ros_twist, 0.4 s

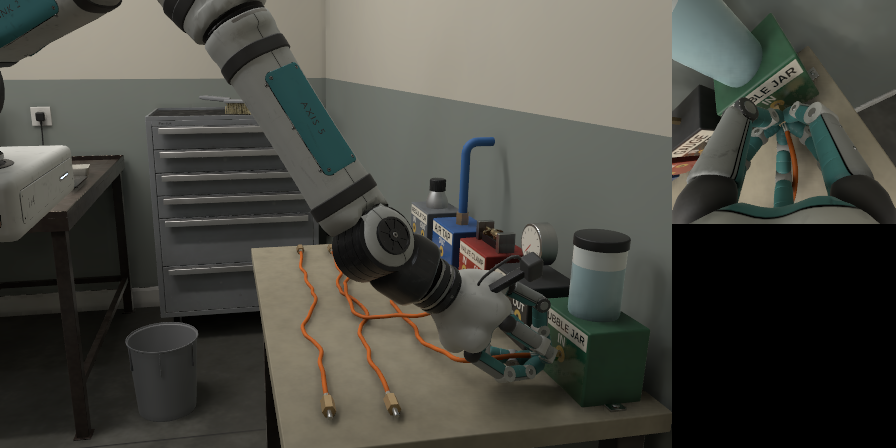R 770 -281 45, 81 1 -59, -59 0 -81, 7, tips 0 -13 141, 11 -5 144, 7 8 144, -7 8 144, -11 -4 144. Base. Camera 411 -897 384, 18 95 -26, 98 -19 0

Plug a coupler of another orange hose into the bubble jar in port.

twist: {linear: {x: 0.022, y: 0.000, z: 0.006}, angular: {x: 0.00, y: 0.00, z: 0.00}}
gripper: {position: 0.028}
thumb: {thumb_x: 0.000, thumb_y: 0.004, thumb_z: -0.004}
index: {index_x: -0.004, index_y: 0.001, index_z: -0.008}
middle: {middle_x: -0.001, middle_y: -0.003, middle_z: -0.006}
ring: {ring_x: 0.001, ring_y: -0.003, ring_z: -0.006}
little: {little_x: 0.004, little_y: 0.001, little_z: -0.008}
cmd_vel: {linear: {x: 0.000, y: 0.000}, angular: {z: 0.000}}
